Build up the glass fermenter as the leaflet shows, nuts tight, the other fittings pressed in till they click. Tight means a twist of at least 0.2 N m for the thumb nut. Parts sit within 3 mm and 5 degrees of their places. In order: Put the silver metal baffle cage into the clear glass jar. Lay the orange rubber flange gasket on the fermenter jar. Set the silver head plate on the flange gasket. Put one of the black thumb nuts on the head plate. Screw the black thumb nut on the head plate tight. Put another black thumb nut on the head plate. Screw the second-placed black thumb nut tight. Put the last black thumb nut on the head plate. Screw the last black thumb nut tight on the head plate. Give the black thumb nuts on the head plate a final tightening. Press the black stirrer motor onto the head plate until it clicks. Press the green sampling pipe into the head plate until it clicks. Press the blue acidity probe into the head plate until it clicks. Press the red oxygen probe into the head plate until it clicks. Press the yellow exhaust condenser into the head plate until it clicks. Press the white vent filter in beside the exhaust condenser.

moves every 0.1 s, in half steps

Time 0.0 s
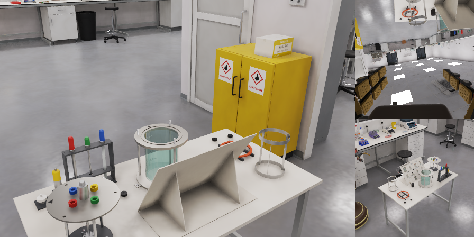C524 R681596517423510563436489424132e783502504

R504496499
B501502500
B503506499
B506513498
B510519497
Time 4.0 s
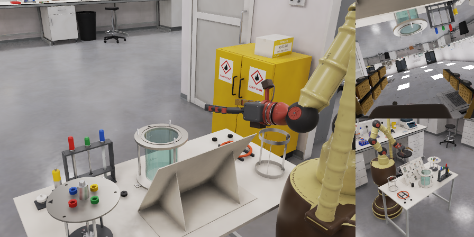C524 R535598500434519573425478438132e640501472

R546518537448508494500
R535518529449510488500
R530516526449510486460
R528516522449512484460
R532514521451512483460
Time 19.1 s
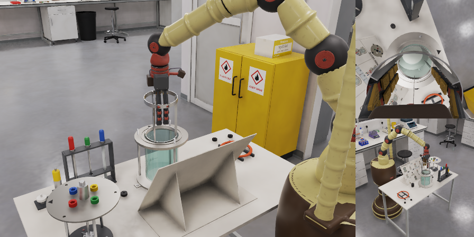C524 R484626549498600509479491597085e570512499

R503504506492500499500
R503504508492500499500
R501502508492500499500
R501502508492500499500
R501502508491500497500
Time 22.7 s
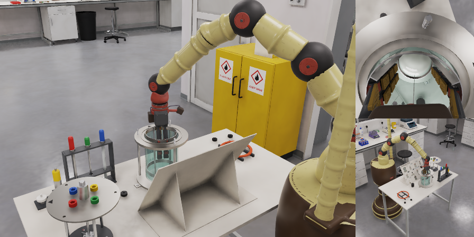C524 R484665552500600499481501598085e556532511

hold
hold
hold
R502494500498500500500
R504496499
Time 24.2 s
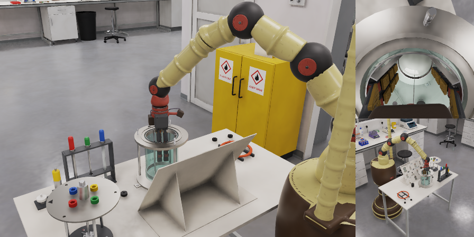C524 R483669552499600498481501598085e555533512

R504504499
R502504500
R502504500
R504506499
hold
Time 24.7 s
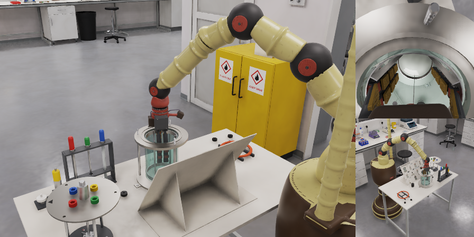C524 R483670552499600499481501598085e554534512

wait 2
R504504497
hold
R504504499
R504504501
R506504499
R508504497
hold
R506502497
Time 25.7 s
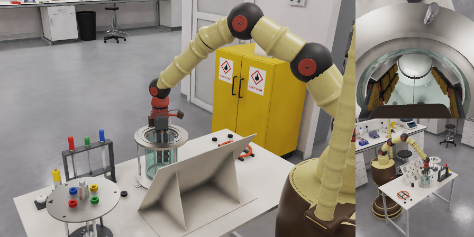C524 R483670552499600499481501598085e554534512

R505504495
hold
R505504493
R503504495
R502504498
hold
R502504502
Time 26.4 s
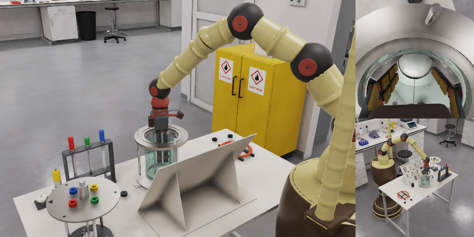C524 R483670552499600499481501598085e554534512

R501502504
R501502506
R503504506
R503502506
hold
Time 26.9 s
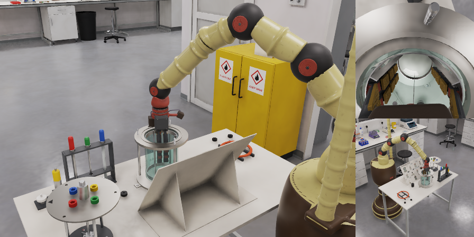C524 R483670552499600499481501598085e554534512

R505502505
R507502505
R509502503
R508502499498500498500
R508502497
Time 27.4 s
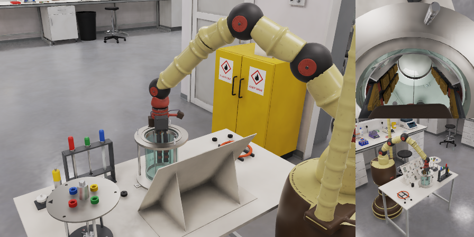C524 R483670552499600499481500598085e554534512

R507502495498498498500
R507502493
R505502493
hold
R503502495
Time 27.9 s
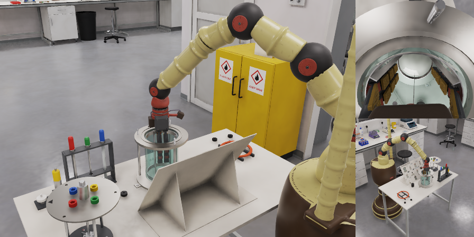C524 R484670551500600499480501598085e554534511

hold
R506502497
R507502495
R507504493
hold
R507502491
hold
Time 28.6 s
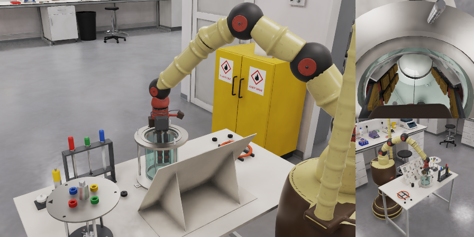C524 R484670551500600498480501598085e554534511

R505504495
R506504497500500500500
hold
R504504499500502500500
hold
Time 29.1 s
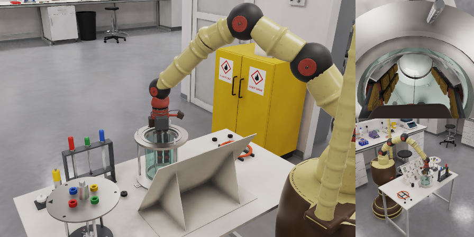C524 R484670551500600498480502598085e554534512

hold
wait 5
R506502497
hold
hold
R503502495
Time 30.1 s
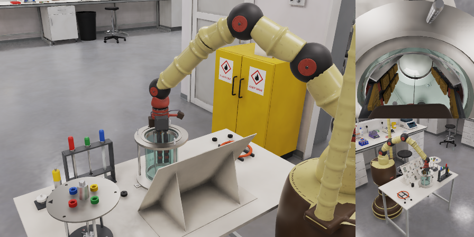C524 R484670551500600498481502598085e554534512

R505502493
R503502491
R500502490
R500504490
R498502488500500498500
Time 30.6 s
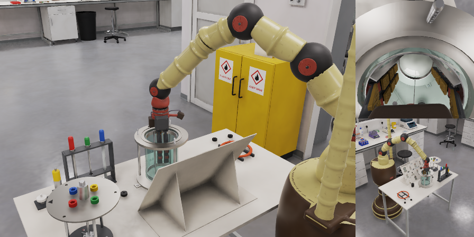C524 R484670551499600497480502598085e554534512

R498502490500498498500
R501502496
R506502497504496499500
R506504497504494499500
R506504497
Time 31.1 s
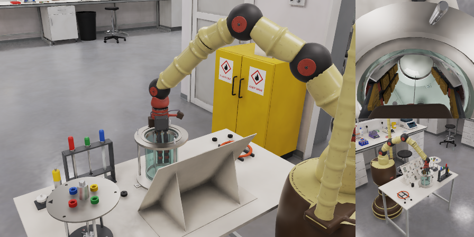C524 R483671551499600496477503597086e554535512

R506506499
R506504499500502500500
R506504499498502498500
R504502501496502499500
hold
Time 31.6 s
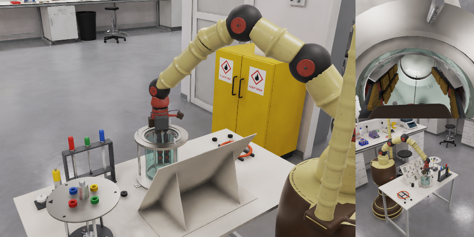C524 R484671551500600494478506597086e554536513

hold
R504502499
R504502499500500502500
R504504499
R504504499498500500500
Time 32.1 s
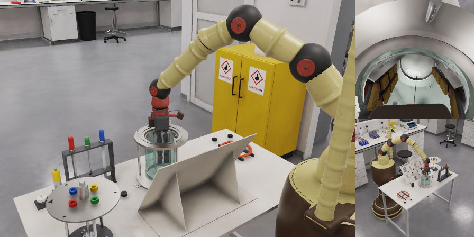C524 R484671551499600493478506597087e554536514

hold
R504504499
hold
R504502499500500500500
R506502497
R502496500
hold
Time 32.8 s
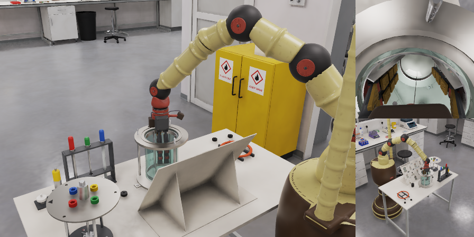C524 R484671551499600493478506597087e554536514

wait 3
R502496500500500500490
R502496500500500500490
R502496500500500500490
hold
R504496499500500500479
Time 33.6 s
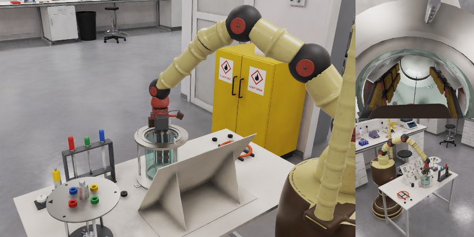C524 R483671551499600493478507597075e554536514

hold
hold
hold
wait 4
R506496499
hold
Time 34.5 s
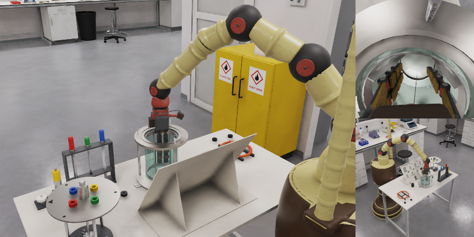C524 R484671551499600493479507597062e554536514

hold
hold
R502460500500500500463
R502422500
R502392500500500502500
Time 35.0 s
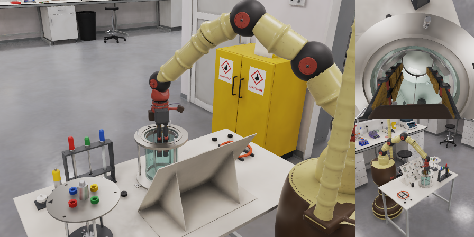C524 R484664551499600493479506597062e556532512

R506388499
R509384503500506498500
R515392508502514498500
R532418513506530499500
R549448517510544500500
